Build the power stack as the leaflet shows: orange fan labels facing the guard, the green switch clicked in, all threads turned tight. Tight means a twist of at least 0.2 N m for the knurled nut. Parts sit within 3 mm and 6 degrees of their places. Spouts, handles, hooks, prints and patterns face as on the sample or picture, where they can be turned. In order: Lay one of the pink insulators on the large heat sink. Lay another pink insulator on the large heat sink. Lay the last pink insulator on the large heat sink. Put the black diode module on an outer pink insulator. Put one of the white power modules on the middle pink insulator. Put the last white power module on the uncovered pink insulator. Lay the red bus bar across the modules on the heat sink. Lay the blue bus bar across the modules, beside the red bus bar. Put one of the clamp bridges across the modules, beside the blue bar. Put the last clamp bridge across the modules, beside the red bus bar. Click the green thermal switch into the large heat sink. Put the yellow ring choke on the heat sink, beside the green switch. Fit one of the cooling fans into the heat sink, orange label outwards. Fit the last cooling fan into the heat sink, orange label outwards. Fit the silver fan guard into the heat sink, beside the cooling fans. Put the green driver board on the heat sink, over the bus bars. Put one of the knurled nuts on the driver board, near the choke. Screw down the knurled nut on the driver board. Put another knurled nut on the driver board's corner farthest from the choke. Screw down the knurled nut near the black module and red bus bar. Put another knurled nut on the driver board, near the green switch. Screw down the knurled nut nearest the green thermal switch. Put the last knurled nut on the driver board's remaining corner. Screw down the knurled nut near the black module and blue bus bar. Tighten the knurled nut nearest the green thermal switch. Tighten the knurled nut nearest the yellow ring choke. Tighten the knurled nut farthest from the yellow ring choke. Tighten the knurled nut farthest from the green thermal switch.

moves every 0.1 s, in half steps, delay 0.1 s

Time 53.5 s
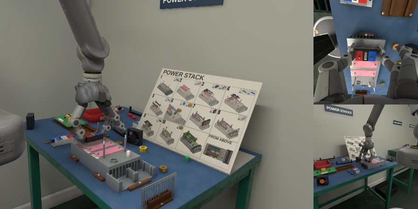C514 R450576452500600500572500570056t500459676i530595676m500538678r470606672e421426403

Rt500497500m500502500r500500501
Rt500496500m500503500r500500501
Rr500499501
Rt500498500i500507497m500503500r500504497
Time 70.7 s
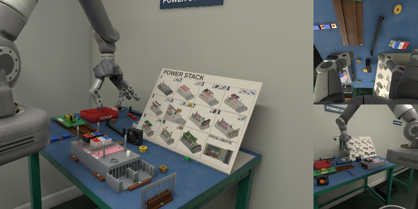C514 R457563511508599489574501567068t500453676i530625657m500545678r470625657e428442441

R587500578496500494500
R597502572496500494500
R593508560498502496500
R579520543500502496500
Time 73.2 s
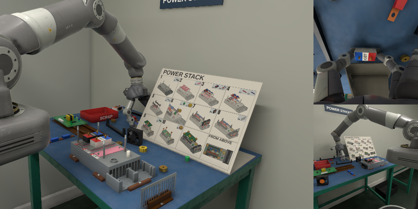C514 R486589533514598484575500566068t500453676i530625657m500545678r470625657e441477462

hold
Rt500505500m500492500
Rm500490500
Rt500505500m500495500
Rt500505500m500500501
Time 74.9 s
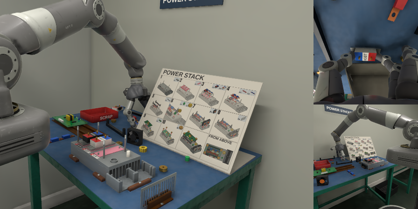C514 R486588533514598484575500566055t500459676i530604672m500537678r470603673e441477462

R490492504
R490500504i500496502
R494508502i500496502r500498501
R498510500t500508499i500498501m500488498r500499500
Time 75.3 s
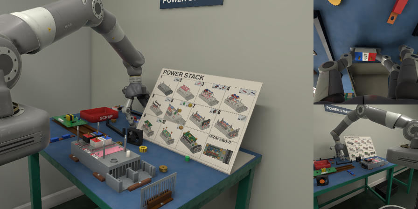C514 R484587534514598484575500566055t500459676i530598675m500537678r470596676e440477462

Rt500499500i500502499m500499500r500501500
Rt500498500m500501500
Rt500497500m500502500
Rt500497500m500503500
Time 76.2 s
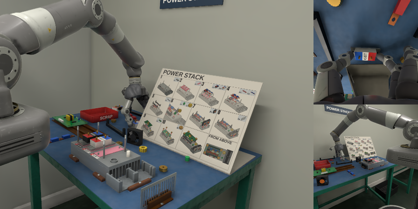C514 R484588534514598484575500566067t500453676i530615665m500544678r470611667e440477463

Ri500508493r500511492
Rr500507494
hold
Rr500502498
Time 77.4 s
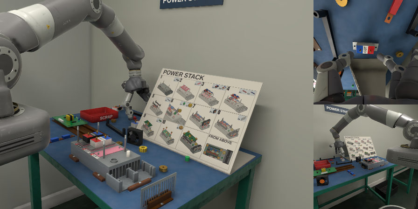C514 R484576534514598485571501570067t500453676i530624657m500544678r470625657e439469459

R500414500490450508500
R500416500488440508500
R500416500486434508500
R500424500484434510500
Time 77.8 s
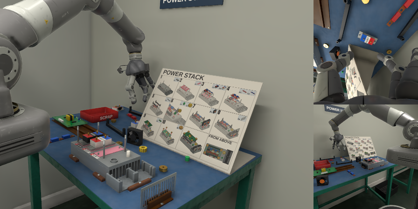C514 R484556534516597484537510592068t500453676i530624657m500544678r470625657e439463455

R500438500484434510500
R500460502484434512500
R500480500484434512500
R500496500484434512500
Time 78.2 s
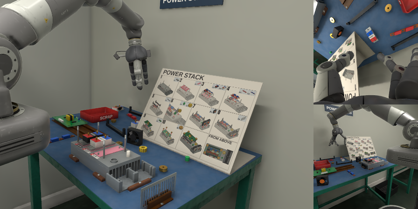C514 R484544534517597481486522597068t500453676i530624657m500544678r470625656e440463455

R498500500484434512500
R498500500486434512500
R500502500484436512500
R500502500484436512500
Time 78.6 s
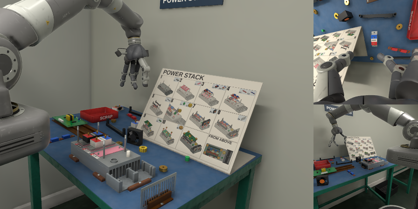C514 R483544534519596479438529573068t500453676i530624657m500544678r470625656e441464456

R498502502484434514500
R500504500484434514500
R500518500484436514500
R500538500482436514500
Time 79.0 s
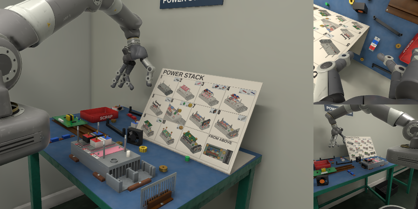C514 R483545534521595476408527529068t500453676i530624657m500544678r470625656e441466457

R498556500482436514500
R498568500482436514500
R500576500482436516500
R500578500482438516500
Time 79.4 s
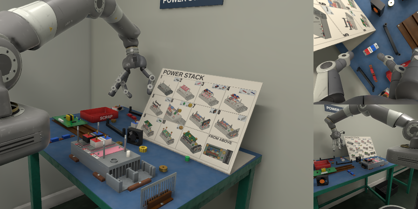C514 R483558534523594473404517477068t500453676i530624657m500544678r470625656e443473460

R500576500484440514500
R498570500488450512500
R498560500490466510500
R500546500494480506500
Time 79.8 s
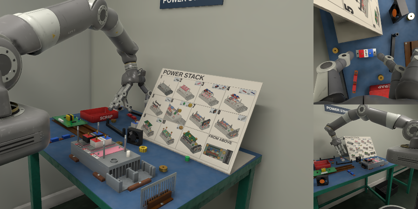C514 R483575534524593472421502439068t500453676i530624657m500544678r470625656e445480462

R500526502
R500508500
hold
R500502500500500500500
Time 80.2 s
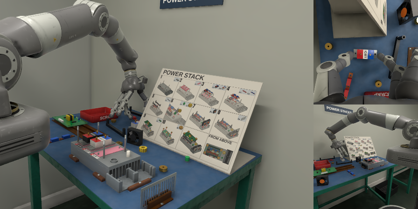C514 R483580534525593472425500434068t500453676i530624657m500544678r470625656e445482463

R500500500
hold
hold
hold
R500504500
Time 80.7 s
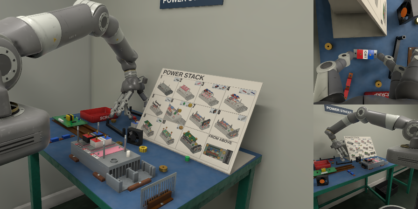C514 R483580534525593471425500434068t500453676i530624657m500544678r470625656e445482463

R500508498
R500518498
R500528500
R500532500
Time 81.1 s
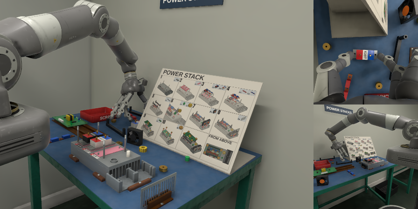C514 R483584534525593471425500434068t500453676i530624657m500544678r470625656e445484464

R500530500
R500520500
R500510500
hold
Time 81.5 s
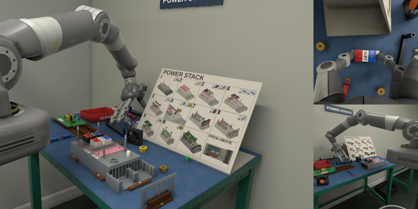C514 R483589534525593471425500434068t500453676i530624657m500544678r470625656e446487464

hold
R500500500
Rt500509500m500495500
Rt500511500
Rt500505500m500495500
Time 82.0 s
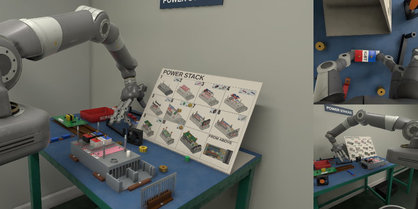C514 R483589534525593472425500434060t500458676i530624657m500541678r470625656e446487464

Rt500499500m500494500
Rt500503499i500500501m500494499r500499501
Rt500510498i500495504m500486497r500494505
Rt500516497i500493506m500480495r500493506
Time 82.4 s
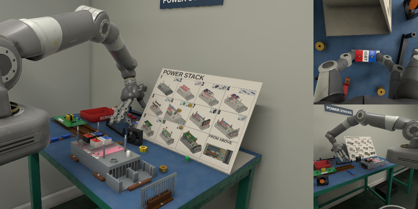C514 R483589534525593471425500434057t500459676i530624658m500539678r470624658e446487464

Rt500517496i500489509m500478494r500493506
Rt500517496i500493505m500477494r500492506
Ri500495503r500492506
Ri500498501r500492506
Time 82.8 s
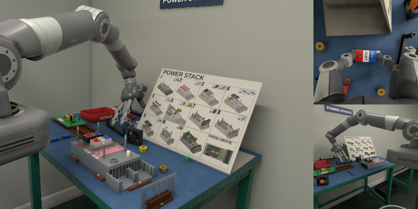C514 R483589534525593471425500434055t500460676i530607671m500539678r470615665e446487464

Ri500501499r500492505
Ri500503498r500492505
R502496500r500492505
R502492500r500492505
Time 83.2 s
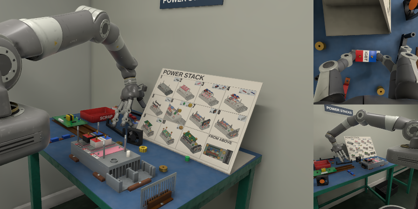C514 R483589534524593471425499434055t500460676i530604673m500539678r470610668e446487464

R500474502r500492505e506484490
R500450500r500492505e504470486
R502430500r500493504e492462488
R500420500500500500500e490460488
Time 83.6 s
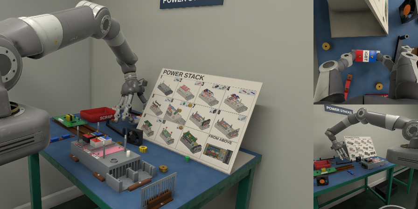C514 R483579534525593472425500434055t500460676i530604673m500539678r470601674e446481462

R498414500
R500412494502504500500
R498414482506514498500
R497414466512528496500
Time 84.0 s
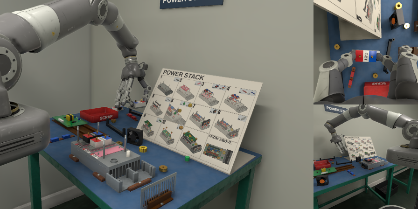C514 R483560532524593473422502438055t500460676i530604673m500539678r470598675e444470457

R493414450516542496500
R491412436520554496500
R489412428522560498500
R489414424522562500500
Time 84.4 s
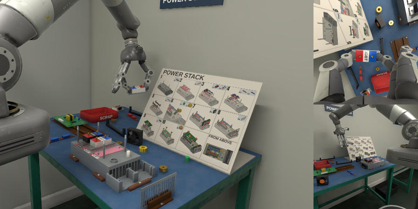C514 R481541519518596480404512473055t500460676i530604673m500539678r470598675e444447441

R489424424520564500500
R489440426520566502500
R489462426518566504500
R489482424516566506500
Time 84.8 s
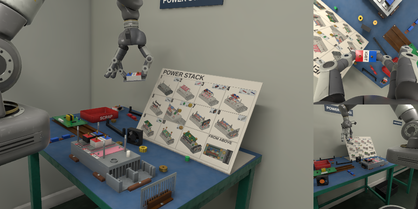C514 R478527502509599490404511525055t500460676i530604673m500539678r470598675e439431420

R489494426514566506500
R489496426514566508500
R489498424512566510500
R491500424510566510500
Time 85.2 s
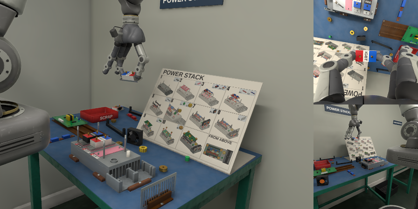C514 R476527485500600499429501570055t500460676i530604673m500539678r470598675e432422405

R491512426510564512500
R489526426508564514500
R489544424506566516500
R491560424506566518500
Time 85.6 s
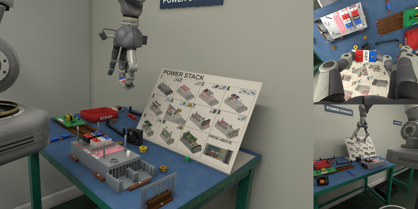C514 R473533469492599508473490596055t500460676i530605673m500539678r470598675e426419394

R489570426504564518500
R489574426502564520500
R489576426502564522500
R491576424500562522500
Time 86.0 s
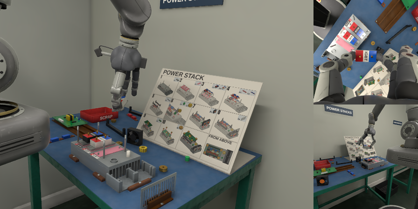C514 R471550452482597518526487596055t500460676i530605673m500539678r470598675e427418390

R491574426498560522500
R489574432498556522500
R491570442498546520500
R495560458498534514500
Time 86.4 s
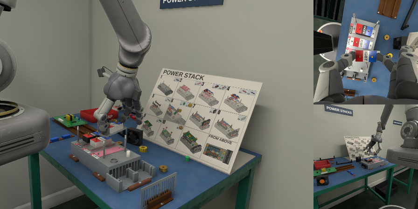C514 R469566437475594525565496576055t500460676i530605672m500539678r470598675e436421393

R496542476498520508500
R498522490
R500508498500500500500
R500502500500500500500
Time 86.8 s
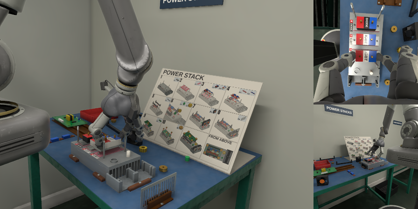C514 R468573434474593527571500570055t500460676i530605672m500539678r470598675e442423395

hold
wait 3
R498500500
R496500498498500498500
R496504498
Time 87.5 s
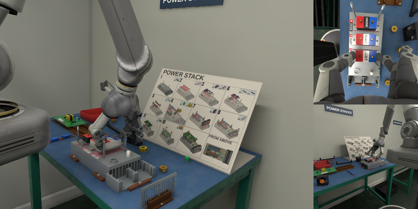C514 R468573434474593527572500570055t500460676i530605672m500539678r470598675e442423395

R498508498
R502510498
R502508500
R500508502t500514497m500479495r500499500
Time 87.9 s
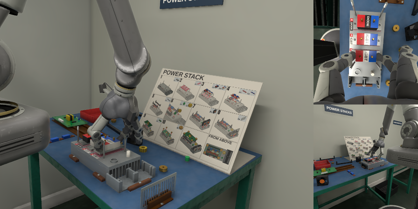C514 R468575434475593526572500570055t500460676i530605672m500539678r470598675e443423396

R500506500t500506499i500501499m500490498
Rt500499500i500501500m500501500r500501500
Rt500498500i500501500m500502500r500501500
Rt500497500m500503500
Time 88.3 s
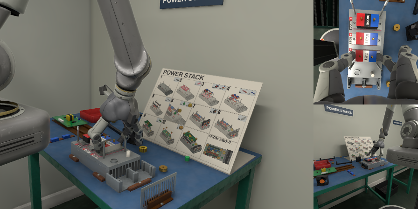C514 R468576434475593526572500570058t500459676i530604673m500540678r470598675e444424396

Rt500496500m500503500
Rt500496500i500501499m500503500r500501499
Ri500508495r500510494
Ri500508495m500501500r500515491
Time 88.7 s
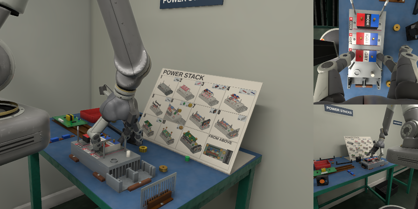C514 R468576434475593526572500570065t500455676i530604673m500544678r470600674e444424396

Ri500515490r500516490
Ri500510493r500514490
Rt500499500i500512490r500512491
Ri500509492r500509493
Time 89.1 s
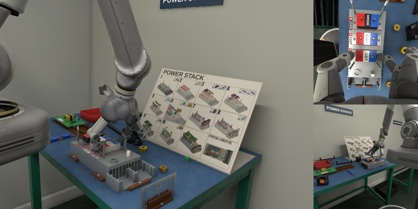C514 R468576434475593526572500570066t500454676i530617663m500544678r470619662e444424396

hold
R500496500r500502498
R500490500
R500470500r500501499
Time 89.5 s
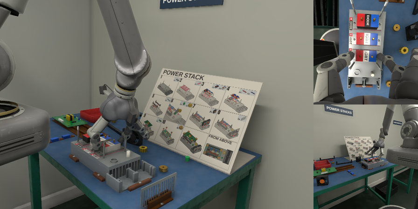C514 R468575434475593526571500570066t500454676i530624657m500544678r470624658e443423396

R500448500
R498438500
R500438500
R500454500
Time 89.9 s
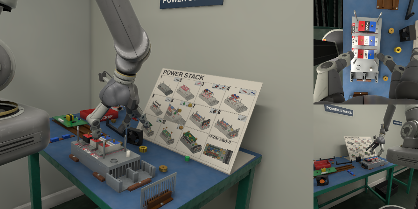C514 R468562434476593526572499570066t500454676i530624657m500544678r470624657e431419389

R500474500
R500490502
hold
R500500500
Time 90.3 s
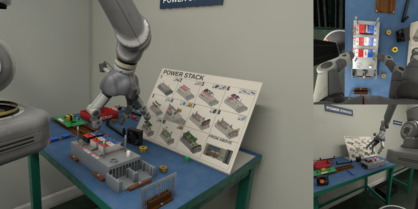C514 R468559434475593526572499570066t500454676i530624657m500544678r470624657e429418387

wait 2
Rt500496502m500504501
Rt500483504m500517503
Rt500470504m500533503
Rt500461499m500537499
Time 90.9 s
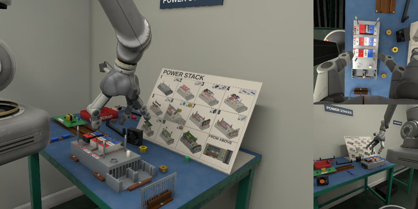C514 R468559434475593526572500570086t500445679i530624657m500554681r470624657e429418387

Rt500471498m500530497
Rm500516496
Rt500490497m500507498
hold
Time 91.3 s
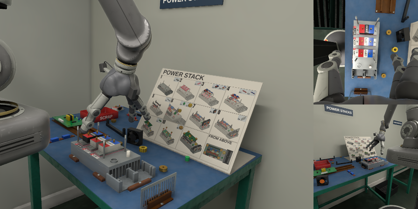C514 R468559434475593526572500570152t500412678i530624657m500589679r470624657e429418387

hold
B504500500
B510500500
B512500500
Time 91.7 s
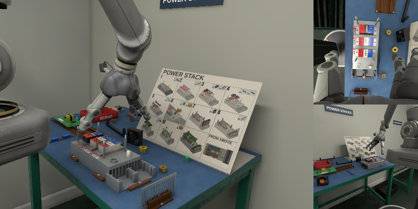C514 R468559435475593526572499570152t500408676i530624657m500590678r470624657e430418389

hold
hold
hold
R500490500t500509500m500492500 B500500500
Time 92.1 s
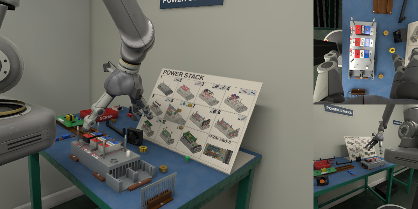C514 R469559437475593526571500570152t500407676i530624657m500590678r470624657e431418390

R502482502t500512500m500488500
R500470506500496498500t500511500m500489500
R500466514502490498500t500509499m500489499
R501478532504480494500t500508500m500489500
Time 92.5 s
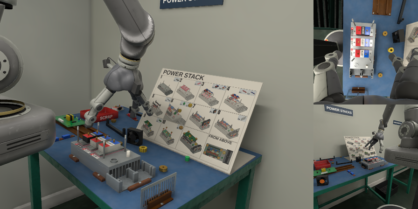C514 R470554438475593526570499571136t500419676i530624657m500578678r470624657e426417388

R503492548508468492500t500507500m500489500
R503498564510458490500t500507500m500488500
R505500572510452488500t500507500m500488500
R505502574510452486500t500507500m500488500
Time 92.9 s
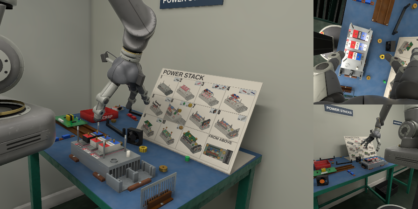C514 R470552450475594525548490587113t500427676i530624657m500564678r470624657e430418393

R503500574512452486500t500508500m500488500
R503498574512450486500t500508499m500488499
R503500574512452486500t500509499m500488494
R505502574512452488500t500510499m500488488
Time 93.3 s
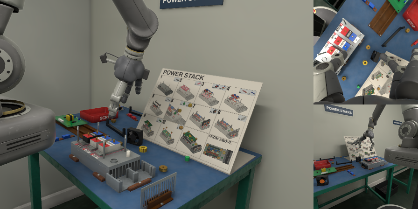C514 R471552467475594522509479597090t500436676i530624657m500549678r470624657e436421401

R505500574512450488500t500510500m500487484
R505498574512450488500t500510500m500489488
R503500572512452488500t500510499m500489493
R503500574512452488500t500512492m500490498
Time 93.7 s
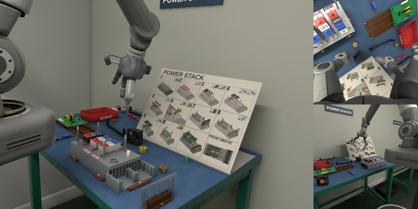C514 R472552483475595521469472591063t500446676i530624657m500533661r470624657e442425409

R505500574512450488500t500512487m500494499
R505500574512450488500t500512484m500495500
R505500574512452488500t500511488
R503498574512452490500t500509494
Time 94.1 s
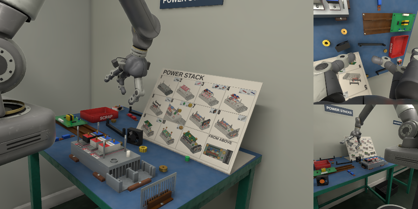C514 R473552500476595519435469569038t500463662i530624657m500524660r470624657e449431418

R503498574512450490500t500507498
R505500574512450488500t500506500
R505502572512452488500t500505501
R503500572512452490500t500503500m500498499
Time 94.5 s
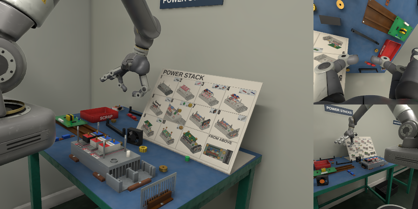C514 R473552517476595518411471536029t500471657i530624657m500523660r470624657e455439427

R505502574510452490500t500505499i500496504m500493497r500496504
R505516576510450490500t500501500i500501500m500498500r500500499
R503532574512450490500t500503499i500497503m500495498r500497503
R503552574512450490500t500501501i500501498m500504502r500502498
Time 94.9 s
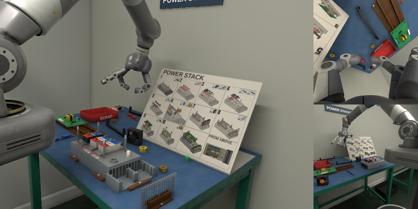C514 R474554533476596516403477496021t500474657i530624658m500519659r470622659e460451438

R505566574512452490500
R503576574512450492500i500503497
R505578572512452492500i500503497r500504496
R503574566510456492500i500503497
